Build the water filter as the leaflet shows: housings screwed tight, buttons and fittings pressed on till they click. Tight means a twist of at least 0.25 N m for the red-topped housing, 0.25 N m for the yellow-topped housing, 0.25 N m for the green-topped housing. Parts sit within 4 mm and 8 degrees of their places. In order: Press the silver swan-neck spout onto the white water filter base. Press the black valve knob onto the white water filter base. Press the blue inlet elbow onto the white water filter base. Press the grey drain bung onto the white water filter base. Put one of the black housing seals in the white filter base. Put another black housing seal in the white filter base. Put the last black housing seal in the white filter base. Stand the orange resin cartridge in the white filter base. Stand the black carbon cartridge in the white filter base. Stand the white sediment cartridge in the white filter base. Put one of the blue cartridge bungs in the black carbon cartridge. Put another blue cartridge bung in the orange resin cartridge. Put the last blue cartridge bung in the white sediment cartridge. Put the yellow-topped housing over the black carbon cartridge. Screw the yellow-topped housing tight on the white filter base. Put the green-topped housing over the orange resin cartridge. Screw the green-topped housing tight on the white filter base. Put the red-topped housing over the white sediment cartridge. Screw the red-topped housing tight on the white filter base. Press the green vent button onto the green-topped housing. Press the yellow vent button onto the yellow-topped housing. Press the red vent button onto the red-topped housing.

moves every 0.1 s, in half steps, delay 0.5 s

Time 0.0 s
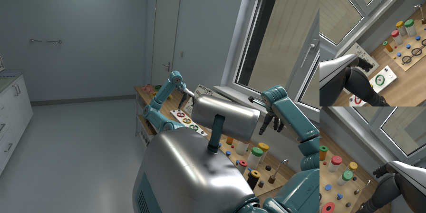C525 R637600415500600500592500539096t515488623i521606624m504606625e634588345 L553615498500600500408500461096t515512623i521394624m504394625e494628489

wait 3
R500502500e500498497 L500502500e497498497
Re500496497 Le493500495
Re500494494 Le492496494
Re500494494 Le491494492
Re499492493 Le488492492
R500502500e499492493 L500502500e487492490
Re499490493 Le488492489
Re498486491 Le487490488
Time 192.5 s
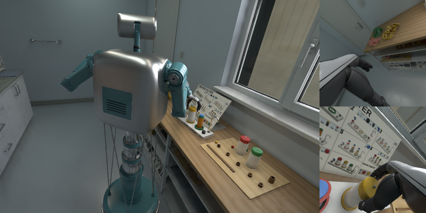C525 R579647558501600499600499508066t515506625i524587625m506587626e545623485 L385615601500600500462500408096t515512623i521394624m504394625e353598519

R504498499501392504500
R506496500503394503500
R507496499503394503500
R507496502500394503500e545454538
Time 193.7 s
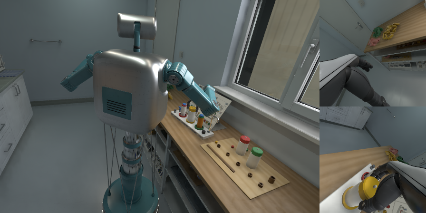C525 R579647558501600499422501562066t515506625i524587625m506587626e582600481 L386615601500600500462500408096t515512623i521394624m504394625e353598519

R501496502497436500500
hold
hold
R503502500500500497500
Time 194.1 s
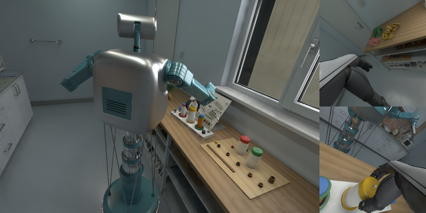C525 R579647558500600501401500487066t515506625i524587625m506587626e578591502 L386615601500600500462500408096t515512623i521394624m504394625e353598519

Rt500501500i500498500m500497500
R500500500500502500500t500504500i500495500m500495500
R500500500500504500500
R500500500500506500500i500495500m500495500
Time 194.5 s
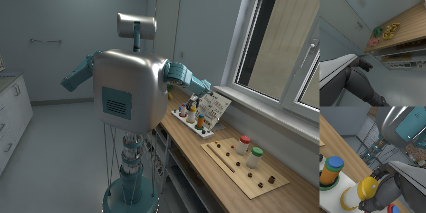C525 R579646558499600500413499451066t515506625i524587625m506587626e574587510 L385615601500600500462500408096t515512623i521394624m504394625e353598519

R500500500500506500500t500503500i500495500m500496500
R500500500500504500500t500503500i500500499m500500499
R500500500500512500500t500503500i500501500
R501502502500548500500t500505500i499497500m500496499
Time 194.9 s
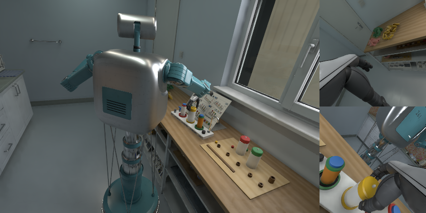C525 R579646558500600500412500452061t515508625i524584625m506584626e574587510 L385615601500600500462500408096t515512623i521394624m504394625e353598519

R501502502502584499500t501518497i499488499m500489498
R502500499502602499500t503531493i499482498m500483496e536542398
R503500497501608502500t503532493m499483496
R502500499501610502500t503529494
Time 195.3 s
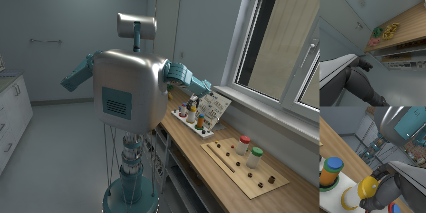C525 R579646558500600500410500456057t515511625i524582625m506582625e575588509 L385615601500600500462500408096t515512623i521394624m504394625e353598519

R500500497503610500500t503523496i498486498m499486497
R500500497503608500500t503518497i498489499m500489498
R502500499503608500500t503513498i499492499m500492499
R502500499503608500500t503510499i499493499m500494499
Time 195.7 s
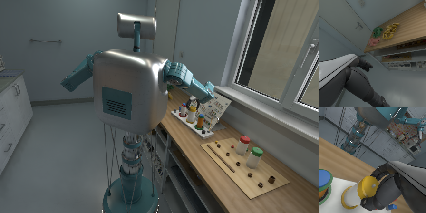C525 R579647558501600500401501515052t514514624i524581625m507580625e581596490 L386615601500600500462500408096t515512623i521394624m504394625e353598519

R499500498503608500500t502508500i499494500e470534449
R499500498503608500500m500495500
R499500498503608500500t501511499m500494499
R499500498503608500500t501515498i500492499m500493498
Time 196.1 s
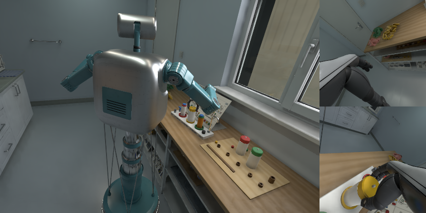C525 R579647558501600500442501581052t514513624i524580625m506580625e582602469 L385615601500600500462500408096t515512623i521394624m504394625e353598519

R499500498502610499500t501516498m500492498
R498500501502610499500
R498498501502608499500t502514499m500493499
R498498501502608499500t502513499i499493499
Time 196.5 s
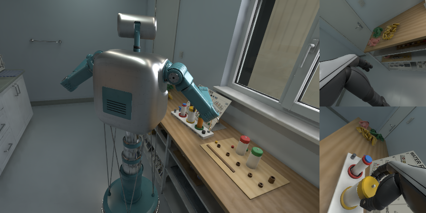C525 R580647558501600500516500599053t515511625i524580626m506579626e573611463 L386615601500600500462500408096t515512623i521394624m504394625e353598519

R498498501500610497500i499494499m500494499
R498498501499610498500t502513499
R500498503500608497500t503512499m500495499
R501496504502608499500i499495500e416464611
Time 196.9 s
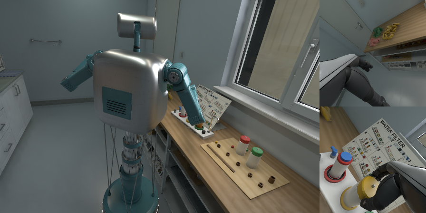C525 R580647558500600501582499557053t514512624i524580625m506579625e556621475 L385615601500600500462500408096t515512623i521394624m504394625e353598519

R503496503502610499500e403446620
R500496503499608498500t504514499e424422620
R500496503497600497500e462412603
R498498504499562498500
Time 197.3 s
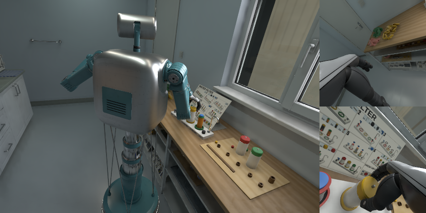C525 R579647557500600500598500481053t514511624i524579625m506579625e542620495 L385615601500600500462500408096t515512623i521394624m504394625e353598519

hold
R500496503500504497500t505512500
hold
hold
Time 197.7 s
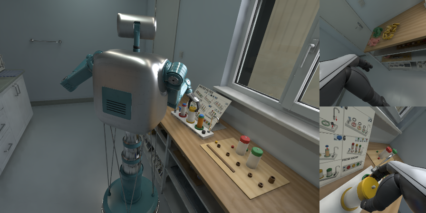C525 R579647557500600500555500417053t513510624i523579626m506578625e527606519 L385615601500600500462500408096t515512623i521394624m504394625e353598519

R503498503500498500500t503509499i500496499m500496499
R503498503500496500500t501503500i500499500m500499500
R503498503500494500500t500499500i500501500m500501500
R503498503500488500500t500499500i500501500m500501500
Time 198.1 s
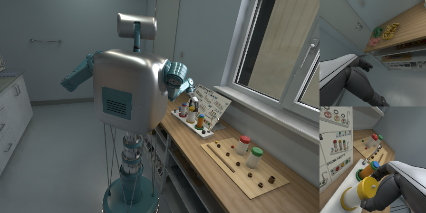C525 R579647557501600500539499408053t514511624i524580626m506579625e527603521 L385615601500600500462500408096t515512623i521394624m504394625e353598519

R504498502500452500500t500498500i500502500m500502500e500540460
R504498502500414500500t500498500i500502500m500502500e518572419
R500500500500396500500t500494500i500506500m500507500e546580394
R497502500498392501500t501495500i500505500m500506500e570564388
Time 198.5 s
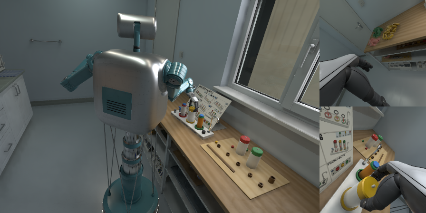C525 R579647557501600500540499408055t514511625i524581626m506580626e527604521 L385615601500600500462500408096t515512623i521394624m504394625e353598519

R496506501498390504500t501497500e571546392
R497504503498390504500t501501500
R498502501500392503500m501500500e564518403
R500500500501392502500
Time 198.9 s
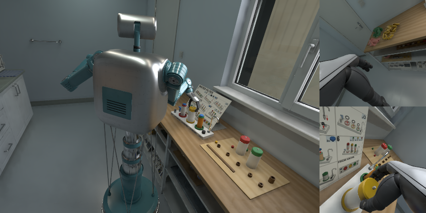C525 R580647558502600500575499434060t514508625i524583626m506582626e532615507 L385615601500600500462500408096t515512623i521394624m504394625e353598519

R502502499501392502500e578490410
R503500500501392502500
R501498502501392502500
R501498502501394502500
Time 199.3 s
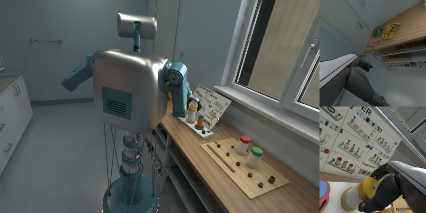C525 R579647558500600500600500508068t515505625i524587626m506588626e545623485 L385615601500600500462500408096t515512623i521394624m504394625e353598519

R503498500500394503500
R504496499500392503500
R506498500501392502500
R507496502503394503500e541458539
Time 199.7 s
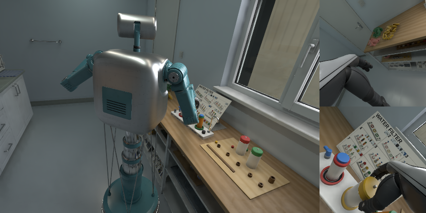C525 R579648558501600499564500577067t515506625i524587626m507588626e562619468 L386615601500600500462500408096t515512623i521394624m504394625e353598519

R505496503501394504500
R503496503500392503500
R503496503501392502500
R503496503501392502500
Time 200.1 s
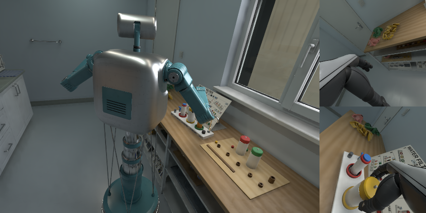C525 R579648558501600498489502599067t515506625i524587626m507588626e578606465 L386615601500600500462500408096t515512623i521394624m504394625e353598519

R501498502500394500500
R501498502500394500500
R501498502499392498500
R501496502499400498500
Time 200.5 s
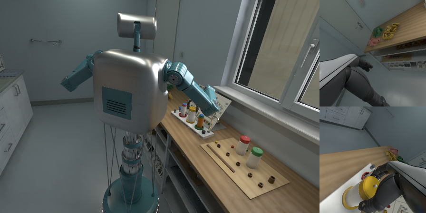C525 R579648558501600499422501562067t515506625i524587626m507588626e581600481 L386615601500600500462500408096t515512623i521394624m504394625e353598519

R501496502499436498500
hold
R502500499499496498500
hold
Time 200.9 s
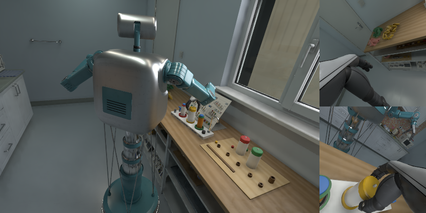C525 R579648558499600501401499488067t515506625i524587626m507588626e577591503 L386615601500600500462500408096t515512623i521394624m504394625e353598519

hold
hold
hold
R500502500
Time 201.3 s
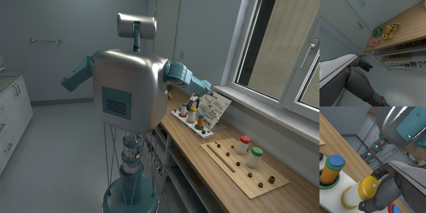C525 R579647558499600500413500451067t515506625i524587626m507588626e574587510 L385615601500600500462500408096t515512623i521394624m504394625e353598519

R500504500
hold
hold
hold
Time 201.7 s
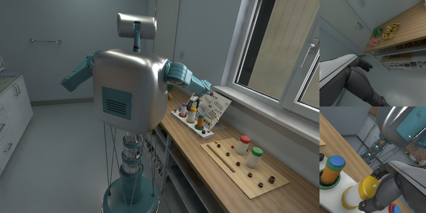C525 R579647558500600500413500451067t515506625i524587626m507588626e574587511 L385615601500600500462500408096t515512623i521394624m504394625e353598519

R500500500500502500500t500505500i500496500m500495500
R500500500500504500500t500509500
R502500499500504500500t500504500i500496500m500495500
R502500499500504500500t500504500i500496500m500495500
R500500500500506500500t500503500i500496500m500499500
R501500502500512500500t501512499i500494500m500494499
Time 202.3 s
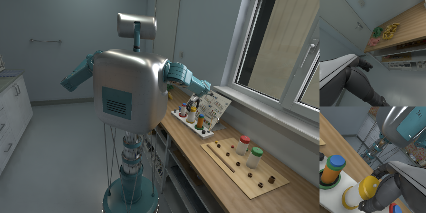C525 R579648558500600500413500452067t515506625i524587626m507588626e574587511 L385615601500600500462500408096t515512623i521394624m504394625e353598519

R503502500500546500500t502526495i499488498m499487496
R502502499502586499500t503535491i498483498m499482495
R500500497502604499500t503530493i498485498m499484496e539544392
R500500497500608500500t502527494i499484498
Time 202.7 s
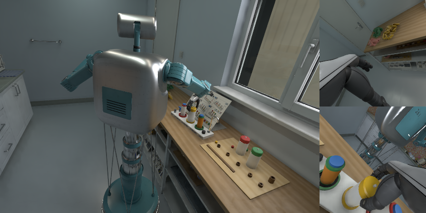C525 R579648558500600500411500454056t515512625i524583626m507583626e574587510 L385615601500600500462500408096t515512623i521394624m504394625e353598519

R502502499501608502500t502522496i499487499m500487498
R502502499501608502500t501517497i499490499m500489498
R500500497500608500500t501513498i499492499m500491499
R500502497502610499500t501510499i499493500m500493499
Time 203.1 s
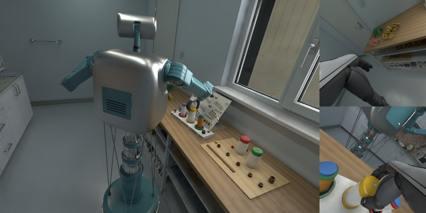C525 R580648558501600500400501496052t515515624i524582625m506582625e580594495 L385615601500600500462500408096t515512623i521394624m504394625e353598519

R499502498502608499500t501509499i499494500
R499500498503608500500e473532450
R499502498503608500500t501512499i499492500m500492499
R499502498502608499500t501514498i499491499m500491498
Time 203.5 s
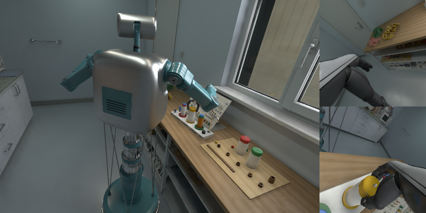C525 R579648558500600499427501568053t515514624i524582625m506582625e582601473 L385615601500600500462500408096t515512623i521394624m504394625e353598519

R500500500499608498500t501515498m500490498
R500500500499610498500t501516498i499491499
R500500500502610499500
R498500501500608497500t501515498
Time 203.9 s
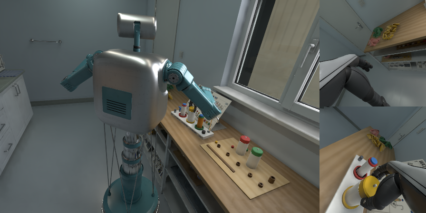C525 R579648558500600500497500600054t515514624i524582625m506582625e577607462 L385615601500600500462500408096t515512623i521394624m504394625e353598519

R498500501499608498500
R498498501499608498500
R498498501499608498500i499493499m500492499
R500498503499610498500
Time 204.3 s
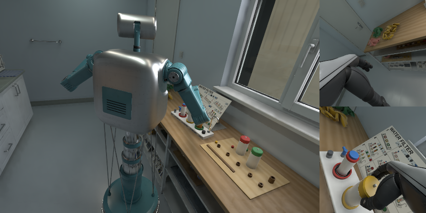C525 R579648558500600500569500572053t515514624i524582625m507581625e561619470 L385615601500600500462500408096t515512623i521394624m504394625e353598519

R503496503500610497500e415466613
R503496503500608497500e402448619
R501496502499606498500t503515499i500495500m500494499e426424616
R498498501499598498500e465412601
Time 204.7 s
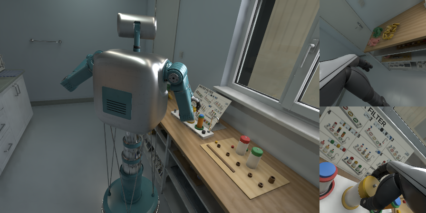C525 R579648558500600500600500501053t515513624i524581625m507581625e546621490 L386615601500600500462500408096t515512623i521394624m504394625e353598519

R497498503499562498500i499496500
Rm500494499
Rt503513499i499494500
R498498501500500500500
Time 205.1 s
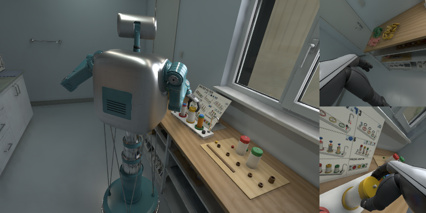C525 R579648558500600501570501428053t513512624i524580625m507580626e529610514 L385615601500600500462500408096t515512623i521394624m504394625e353598519

Rt501510499i500495500m500495499
R501498502500498500500t500503500i500498500m500498500
R501498502500496500500t499499500i499500500m500501500
R500498500500496500500t499498500i500501500m500501500
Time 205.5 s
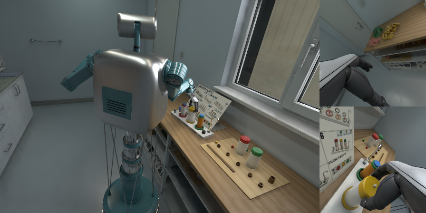C525 R579648558500600500539500408053t514513625i524581625m507581626e528603521 L386615601500600500462500408096t515512623i521394624m504394625e353598519

R500498500500488500500t500498500i500502500m500502500
R501498502500454500500t500498500i500502500m500502500e497542463
R501500502500418500500t500495500i500505500m500505500e516572423
R499502498500398500500i500504500m500504499e545578396
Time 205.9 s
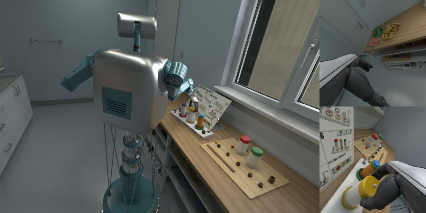C525 R579648558500600500540500408055t515512625i524582626m507582626e528603521 L386615601500600500462500408096t515512623i521394624m504394625e353598519

R499502498500394500500i500502500e568564389
R499504498498394501500e568548395
R497502500498394504500m500499500
R500500500500394503500m500499500e564518403
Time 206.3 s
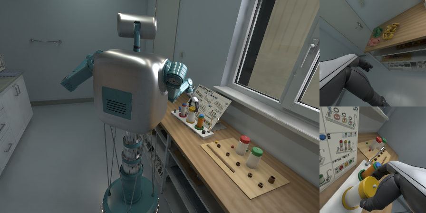C525 R579648558500600500560500420060t515510625i524584626m507585626e529611513 L385615601500600500462500408096t515512623i521394624m504394625e353598519

R502500499501396502500
R502500499501396502500e575492409
R502498499501396502500
R503498500501394502500
